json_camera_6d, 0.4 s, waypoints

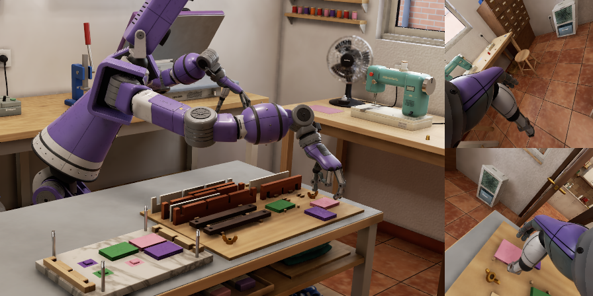R 299 123 1838, -5 96 27, 70 22 -68, 64, tips 15 7 125, 23 86 126, 6 86 125, -10 40 66. L 39 -146 2506, -5 96 27, -100 -3 -6, 96, tips 15 12 123, 21 -106 124, 4 -106 125, -13 -107 122. Base. Camera 654, 4 -96 -27
{"right": {"position": [0.299, 0.123, 1.838], "rotation": [0.715, -0.153, 0.682, 0.697, 0.223, -0.681], "gripper": 0.064, "thumb": [0.015, 0.007, 0.125], "index": [0.023, 0.086, 0.126], "middle": [0.006, 0.086, 0.125], "ring": [-0.010, 0.040, 0.066]}, "left": {"position": [0.039, -0.146, 2.506], "rotation": [0.053, 0.273, -0.961, -0.998, -0.031, -0.063], "gripper": 0.096, "thumb": [0.015, 0.012, 0.123], "index": [0.021, -0.106, 0.124], "middle": [0.004, -0.106, 0.125], "ring": [-0.013, -0.107, 0.122]}, "base": [0.000, 0.000, 0.000]}

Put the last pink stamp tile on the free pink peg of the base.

{"right": {"position": [0.297, 0.155, 1.846], "rotation": [0.716, -0.154, 0.681, 0.697, 0.223, -0.682], "gripper": 0.064, "thumb": [0.015, 0.007, 0.125], "index": [0.024, 0.087, 0.125], "middle": [0.006, 0.087, 0.125], "ring": [-0.010, 0.040, 0.066]}, "left": {"position": [0.039, -0.146, 2.506], "rotation": [0.053, 0.272, -0.961, -0.997, -0.031, -0.064], "gripper": 0.096, "thumb": [0.015, 0.012, 0.123], "index": [0.021, -0.106, 0.124], "middle": [0.004, -0.106, 0.125], "ring": [-0.013, -0.107, 0.122]}, "base": [0.000, 0.000, 0.000]}
